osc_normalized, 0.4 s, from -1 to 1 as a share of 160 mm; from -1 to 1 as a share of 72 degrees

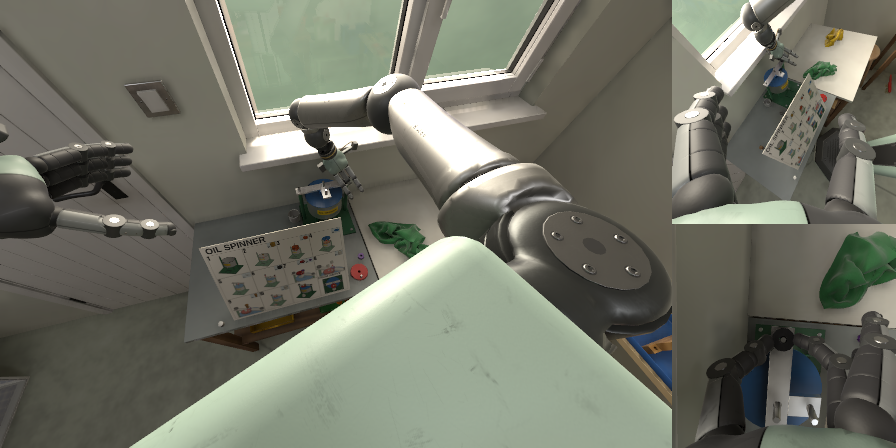R 615 -407 214, -11 -42 -90, -99 15 5, 20, tips 0 -20 144, 23 89 140, 0 17 146, -23 90 140. L 458 88 586, 23 -78 -59, -97 -15 -18, 126, tips 0 76 145, 23 -74 147, 0 -74 147, -23 -74 147. Base. Camera 116 -37 838, 46 -30 -84, -54 -84 0

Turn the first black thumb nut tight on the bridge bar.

[0.000, -0.002, 0.002, -0.003, -0.006, -0.012, 0.92, 0.000, -0.018, 0.009, 0.000, -0.025, 0.014, 0.000, 0.027, 0.020, 0.000, -0.011, 0.008, -0.004, -0.003, 0.002, 0.000, 0.000, 0.000, -1.00, 0.000, 0.000, 0.000, 0.000, 0.000, 0.000, 0.000, 0.000, 0.000, 0.000, 0.000, 0.000, 0.000, 0.000, 0.000]
